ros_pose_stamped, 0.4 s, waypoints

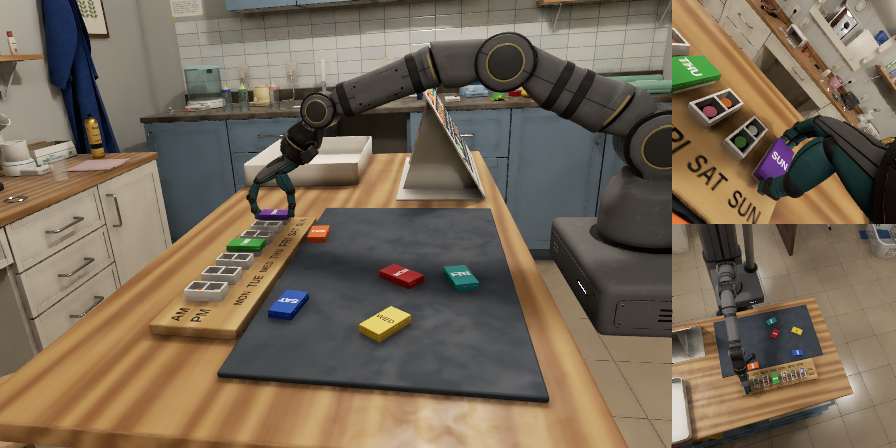R 698 -40 38, -1 0 -100, 100 -2 -1, 52, tips 13 7 105, 20 72 105, 5 72 105. Base. Camera 417 822 332, 17 -92 -34, -99 -16 -6
pose: {position: {x: 0.6977, y: -0.0403, z: 0.0378}, orientation: {x: -0.713, y: -0.701, z: 0.004, w: 0.002}}
gripper: {position: 0.0521}
thumb: {thumb_x: 0.0127, thumb_y: 0.0073, thumb_z: 0.1047}
index: {index_x: 0.0198, index_y: 0.0721, index_z: 0.1053}
middle: {middle_x: 0.0050, middle_y: 0.0719, middle_z: 0.1050}
base: {forward: 0.0000, left: 0.0000, turn_left: 0.000}

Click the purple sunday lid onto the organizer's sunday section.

pose: {position: {x: 0.6964, y: -0.0403, z: 0.0319}, orientation: {x: -0.713, y: -0.701, z: 0.005, w: 0.003}}
gripper: {position: 0.0371}
thumb: {thumb_x: 0.0141, thumb_y: 0.0357, thumb_z: 0.0996}
index: {index_x: 0.0189, index_y: 0.0572, index_z: 0.1042}
middle: {middle_x: 0.0046, middle_y: 0.0569, middle_z: 0.1020}
base: {forward: 0.0000, left: -0.0002, turn_left: 0.000}
